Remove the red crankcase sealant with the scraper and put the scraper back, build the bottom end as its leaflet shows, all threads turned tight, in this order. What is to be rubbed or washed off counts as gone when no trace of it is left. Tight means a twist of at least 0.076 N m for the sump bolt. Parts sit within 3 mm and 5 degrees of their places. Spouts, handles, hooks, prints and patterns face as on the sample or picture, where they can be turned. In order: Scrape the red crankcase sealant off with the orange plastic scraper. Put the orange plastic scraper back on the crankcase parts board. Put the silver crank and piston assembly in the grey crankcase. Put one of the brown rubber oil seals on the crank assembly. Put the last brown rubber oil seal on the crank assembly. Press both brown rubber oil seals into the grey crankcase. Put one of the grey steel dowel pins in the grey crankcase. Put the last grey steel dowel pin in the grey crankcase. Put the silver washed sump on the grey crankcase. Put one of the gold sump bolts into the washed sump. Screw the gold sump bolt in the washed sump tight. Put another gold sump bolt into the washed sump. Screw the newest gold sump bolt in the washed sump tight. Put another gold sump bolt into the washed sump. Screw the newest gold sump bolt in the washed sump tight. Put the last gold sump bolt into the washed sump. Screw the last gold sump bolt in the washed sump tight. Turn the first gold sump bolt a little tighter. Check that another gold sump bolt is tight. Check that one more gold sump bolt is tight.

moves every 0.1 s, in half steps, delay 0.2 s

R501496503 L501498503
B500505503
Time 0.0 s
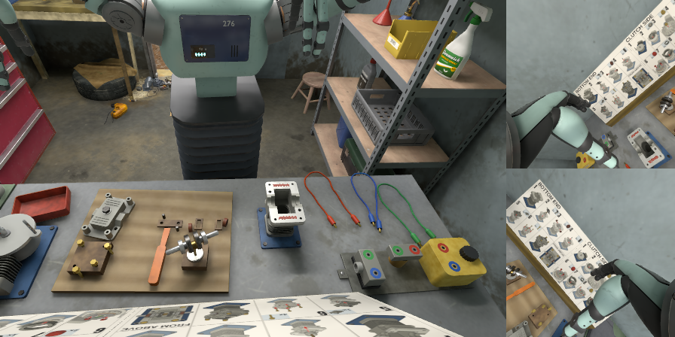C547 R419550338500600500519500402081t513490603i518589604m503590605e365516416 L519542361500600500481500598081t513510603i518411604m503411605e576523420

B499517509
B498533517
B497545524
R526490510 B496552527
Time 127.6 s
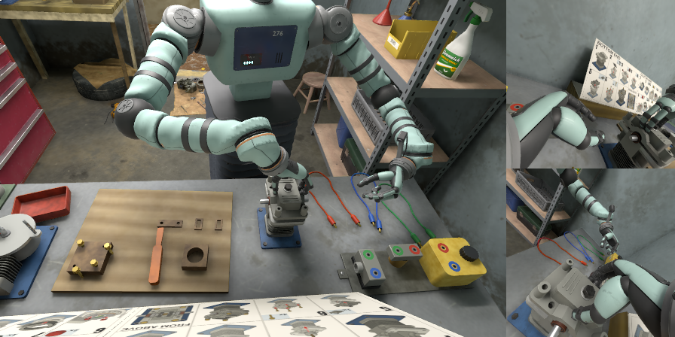C547 R527629354499600503599501510045t512509604i518567605m504567605e438597374 L576632360404526490490500600012t513478604i513444605m505463562e619624459

R497516498
R497504498
R497492498
R497486498
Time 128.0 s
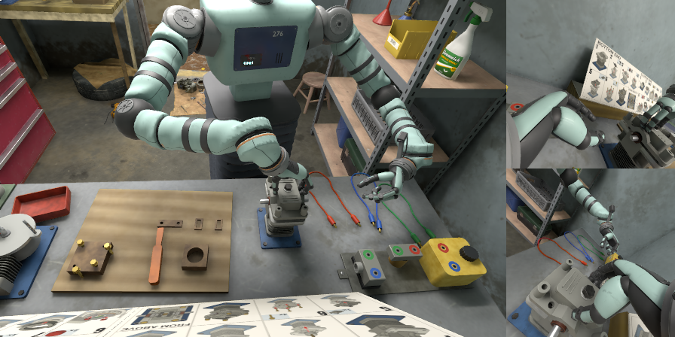C547 R527629354499600504599501510045t512509604i518567605m504567605e438597374 L576632359404526490490500600012t513478604i513444605m505463562e619624459

R497482501
hold
R497488505
hold
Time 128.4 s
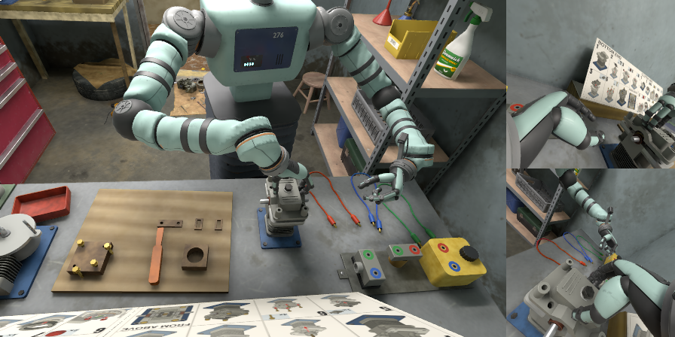C547 R527627353499600504599500510045t511509604i518567605m504568605e438596373 L576632359404526490490500600012t513478604i513444605m505463562e619624460

hold
Rt506542486
hold
hold
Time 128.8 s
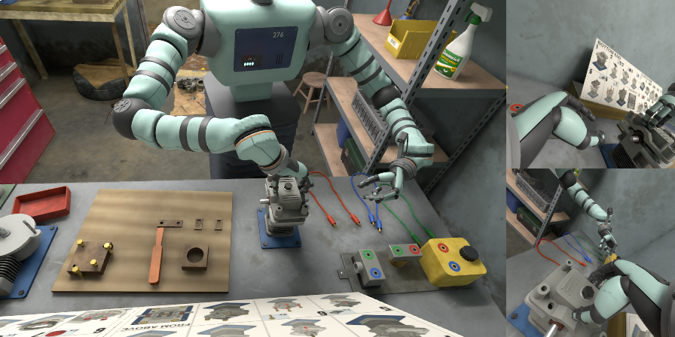C547 R527627353500600504599500510045t511509604i518567605m504568605e437596374 L576632359404526490490500600012t513478604i513444605m505463562e619624460

R496494503
hold
hold
hold
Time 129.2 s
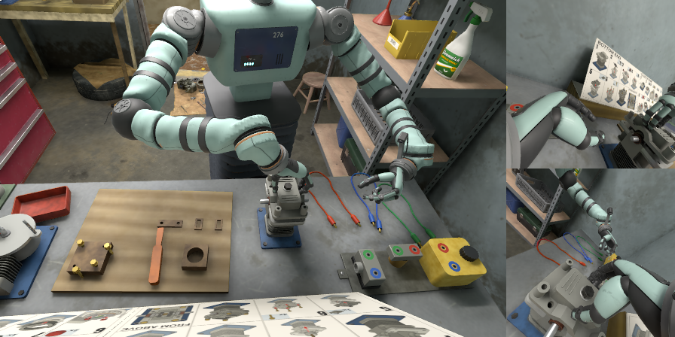C547 R526627353500600504599500510046t512509605i518567605m504567605e437596374 L576632359404526490490500600012t513478604i513444605m505463562e619624460

R499496502
R499498502503502499500
R499498502
R499500502501502498500
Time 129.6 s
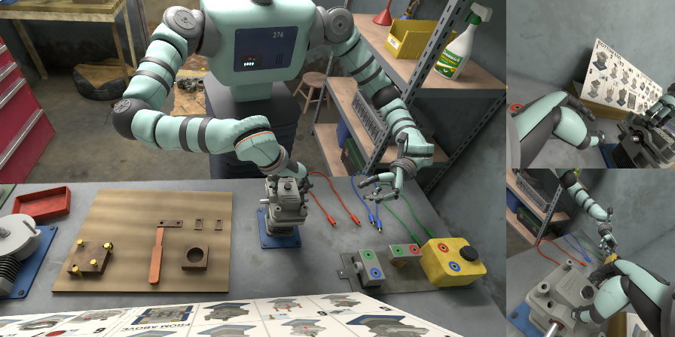C547 R527627353500600505600500510046t512509605i518567605m504567605e437596374 L576632359404526490490500600012t513478604i513444605m505463562e619624460

R498502503
R498502503
hold
R499500502
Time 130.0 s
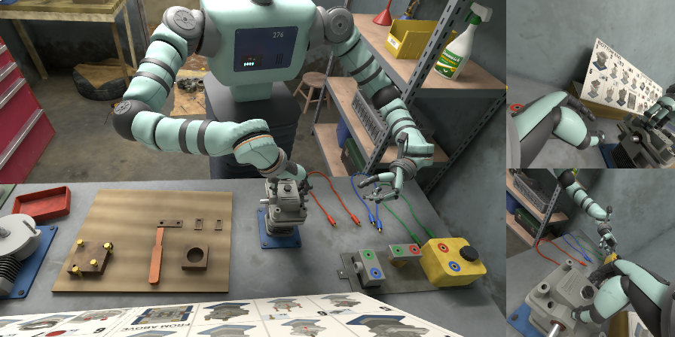C547 R527629353501600505600499509045t512509605i518567605m504567605e437597374 L576632359404526490490500600012t513478604i513444605m505463562e619624460

hold
hold
hold
hold
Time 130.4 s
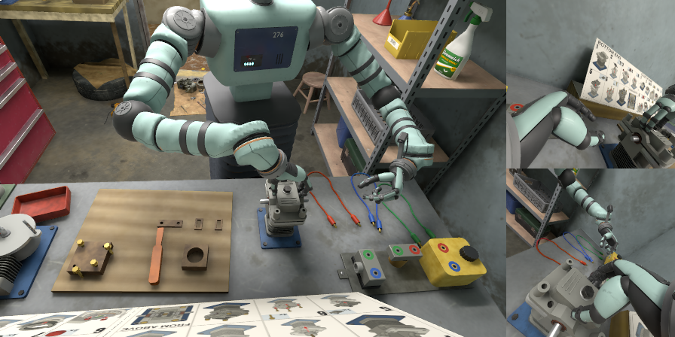C547 R527629353501600505600499509045t513509605i518567605m504567605e437598374 L576632359404526490490500600012t513478604i513444605m505463562e619624460

R499498502
R498504503
R498510503
R499512502
R499514502t503542486
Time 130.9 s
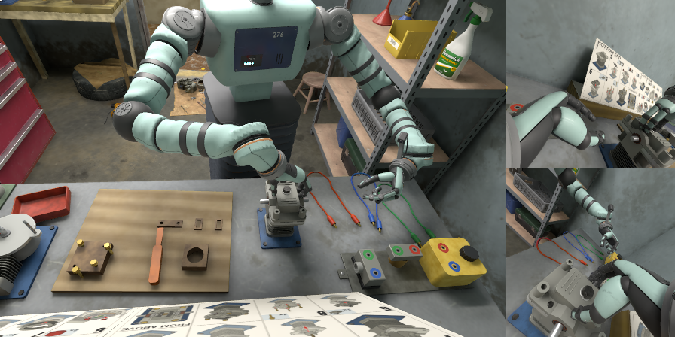C547 R527630354501600505600499509045t513509605i518567605m504567605e437598374 L576632359404526490490500600012t513478604i513444605m505463562e619624460

R499516502
R497518501
R497516501
hold
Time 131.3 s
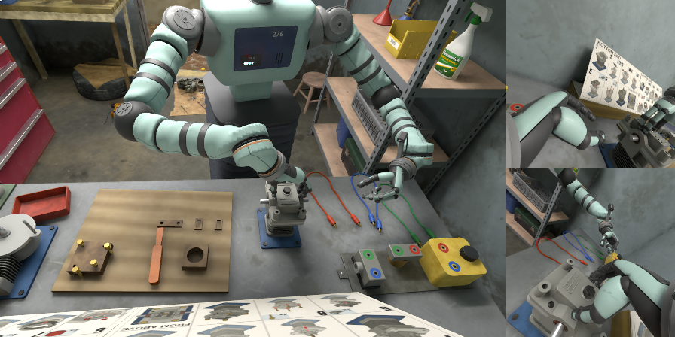C547 R527631354501600505600498509045t512509604i518567605m504567605e437599375 L576632359404526490490500600012t513478604i513444605m505463562e619624460

R497516501502500501500
R497518501t503533492i500480495m500488497
R497508501t501512499i500493499m500496499
R497500501t500499500i500501500m500501500
R497498501t500499500i499501500
Rt500499500i499502500m500502500
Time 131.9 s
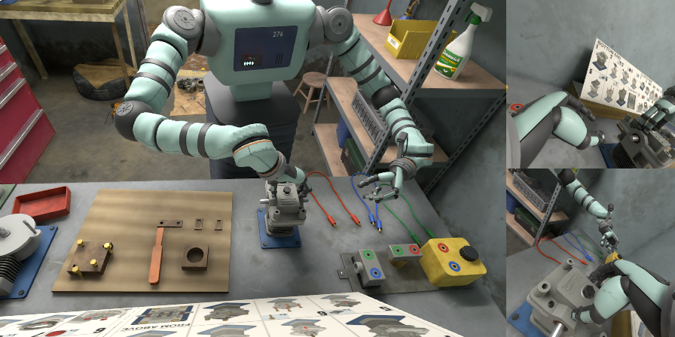C547 R527631353501600506600499509049t512507604i518568605m504568605e437599374 L576632359404526490490500600012t513478604i513444605m505463562e619624460

Rt500499500i500502500m500502500
Rt500495499i500505500m500506500
R498492503t500491499i500511500m500512500
R498484503t500493500i500509500m499514500
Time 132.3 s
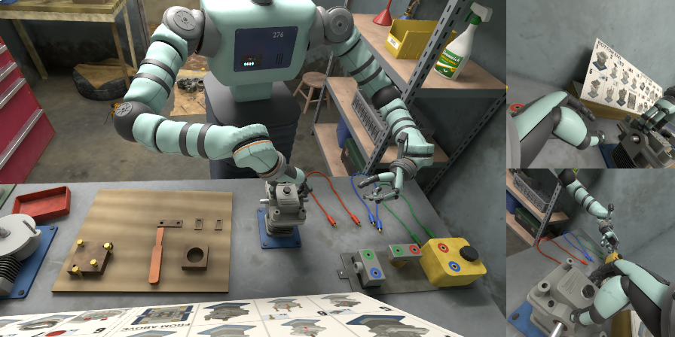C547 R526631353501600506600499509056t512504604i518572605m504572605e437599374 L576632359404526490490500600012t513478604i513444605m505463562e619624460

R497474501t500497500i500504500m499507500
R491466500t500501501m499499500
R480464495m500496500
R470468492
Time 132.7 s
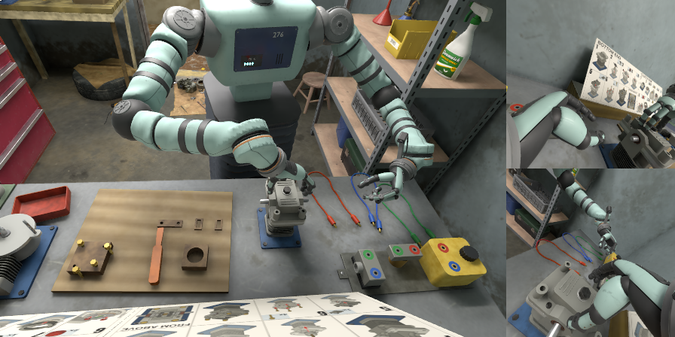C547 R525625353501600506600499509068t512499604i518579605m503581605e436596374 L576632359404526490490500600012t513478604i513444605m505463562e619624460

R467476493
R475484495m500499500
R486492497
R496496500
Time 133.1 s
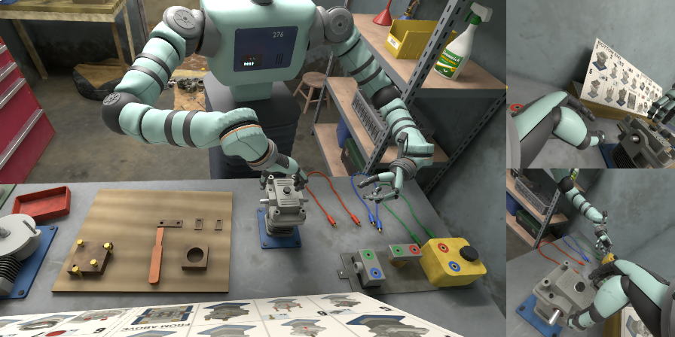C547 R520621351501600506600499509066t512500605i518578605m504579605e432593374 L576632359404526490490500600012t513478604i513444605m505463562e619624460

hold
hold
hold
Rt500499500i499501500m500495499
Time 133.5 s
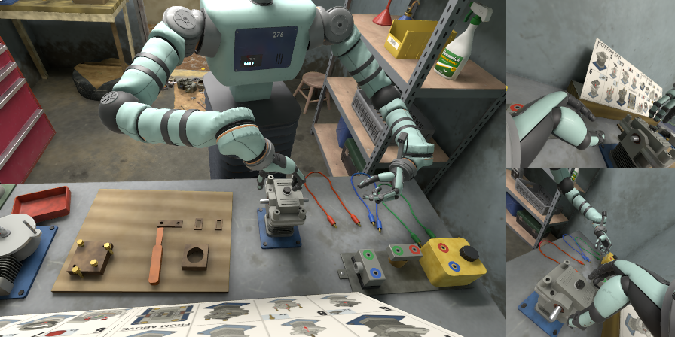C547 R519621351501600506600499509066t512500605i518578605m504578605e431592374 L576632359404526490490500600012t513478604i513444605m505463562e619624460

Rt500496500i498505500m500478493
Rt500492499i496509499m501466478
Rt500491499i496509499m501466466
Rt501493499i498505499m500479467
Ri498502499m500491479
